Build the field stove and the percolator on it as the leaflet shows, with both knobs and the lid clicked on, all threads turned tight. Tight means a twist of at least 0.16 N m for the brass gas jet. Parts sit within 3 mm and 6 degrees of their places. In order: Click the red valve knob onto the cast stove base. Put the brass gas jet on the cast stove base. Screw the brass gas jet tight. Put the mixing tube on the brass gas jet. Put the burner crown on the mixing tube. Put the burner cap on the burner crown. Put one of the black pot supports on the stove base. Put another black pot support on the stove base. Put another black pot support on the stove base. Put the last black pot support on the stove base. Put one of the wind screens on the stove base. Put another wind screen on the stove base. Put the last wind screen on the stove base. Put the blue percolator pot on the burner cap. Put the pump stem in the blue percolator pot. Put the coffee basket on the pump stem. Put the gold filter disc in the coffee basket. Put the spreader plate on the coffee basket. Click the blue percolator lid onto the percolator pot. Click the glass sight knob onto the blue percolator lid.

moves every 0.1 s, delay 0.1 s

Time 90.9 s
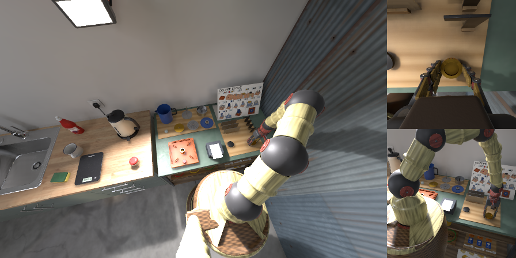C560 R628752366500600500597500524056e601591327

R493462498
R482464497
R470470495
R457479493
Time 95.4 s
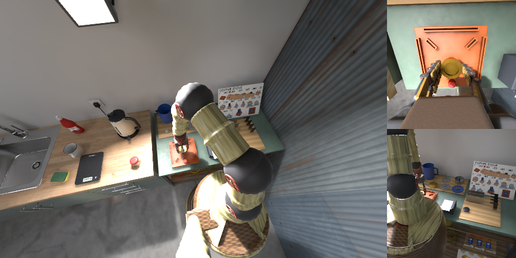C560 R483739342501600500597499524056e506573313

Re497501507
hold
hold
R501500499
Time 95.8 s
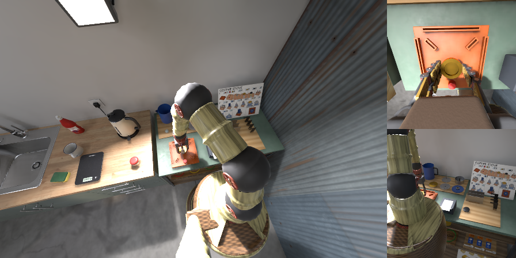C560 R483741342500600500597500524056e505573314

R501502499500500500512
hold
hold
hold
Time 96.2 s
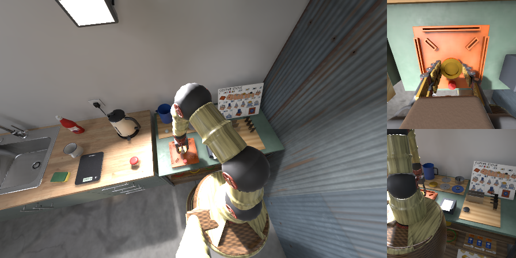C560 R483741342500600500597500524056e504574315

hold
hold
R501497499
R501489499
